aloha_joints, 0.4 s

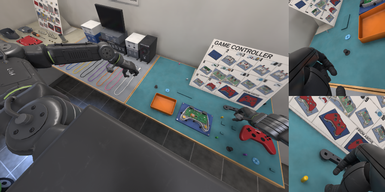R joints 87 71 -114 115 34 -49 77, 502 -315 60, 5 0 -100, 99 -11 5, 10, tips 13 23 105, 12 56 105, 6 37 62, -8 34 55, -18 33 50. L joints 97 85 -111 118 99 -42 -25, 431 300 123, 0 0 -100, -64 77 0, 12, tips 14 -22 90, 14 -57 92, 6 -37 63, -9 -34 56, -18 -33 50. Torso joints 761. Base. Head 29 59. Camera 112 33 566, 45 25 -85, 48 -88 0
[1.690, 1.486, -1.935, 2.057, 1.726, -0.738, -0.436, 0.15, 0.014, -0.022, 0.090, 0.014, -0.057, 0.092, 0.006, -0.037, 0.063, -0.009, -0.034, 0.056, -0.018, -0.033, 0.050, 1.520, 1.242, -1.984, 2.016, 0.598, -0.853, 1.348, 0.13, 0.013, 0.023, 0.105, 0.012, 0.056, 0.105, 0.006, 0.037, 0.062, -0.008, 0.034, 0.055, -0.018, 0.033, 0.050, 0.761, 0.000, 0.000, 0.000, 0.502, 1.024]

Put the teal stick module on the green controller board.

[1.691, 1.487, -1.934, 2.058, 1.726, -0.740, -0.435, 0.15, 0.014, -0.022, 0.090, 0.015, -0.057, 0.091, 0.006, -0.037, 0.062, -0.009, -0.034, 0.056, -0.018, -0.033, 0.050, 1.544, 1.263, -2.004, 1.634, 0.882, -0.584, 0.995, 0.13, 0.013, 0.023, 0.105, 0.012, 0.056, 0.105, 0.006, 0.037, 0.061, -0.008, 0.034, 0.055, -0.018, 0.033, 0.049, 0.760, 0.000, 0.000, 0.000, 0.502, 1.023]
